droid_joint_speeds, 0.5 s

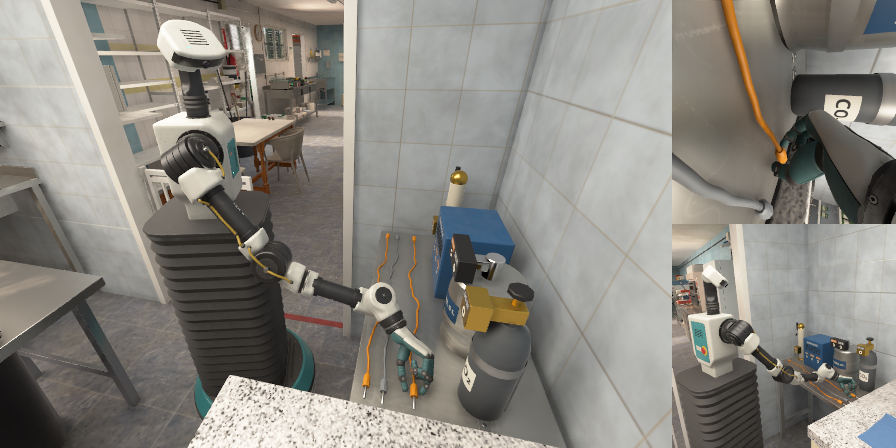R joints 32 14 41 -47 -46 22, 553 -513 12, -20 -69 -69, 96 -28 1, 14, tips 14 26 125, 15 66 125, 6 44 74, -10 40 66, -21 39 60. Torso joints 392. Base. Camera 346 -941 711, 4 87 -49, 100 -6 -1

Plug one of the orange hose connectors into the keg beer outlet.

[-0.03, 0.00, 0.09, 0.05, -0.05, -0.06, 1.00, -0.002, 0.016, -0.001, 0.001, -0.018, -0.001, 0.000, 0.000, 0.000, 0.000, 0.000, 0.000, 0.000, 0.000, 0.000, 0.000, 0.000, 0.000, 0.000]
